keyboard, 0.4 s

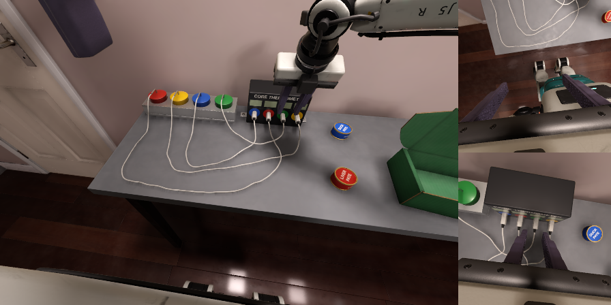R 169 307 420, 5 94 35, 99 0 -13, 35. L -149 30 125, 0 100 0, 99 0 -13, 128. Camera 416, 0 77 64, 100 0 0

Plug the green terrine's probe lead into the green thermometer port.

R> a6 r40 s49
